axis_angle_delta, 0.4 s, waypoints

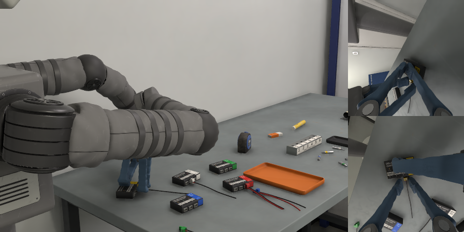R 515 78 24, -7 9 -99, 79 61 0, 18. L 476 120 38, -70 -46 -54, 46 30 -84, 0. Camera -310 -927 577, 67 70 -26, 72 -69 -3

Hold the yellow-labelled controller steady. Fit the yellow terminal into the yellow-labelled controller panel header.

right position: 0.0 0.0 -0.6
left position: 0.3 0.2 -1.9
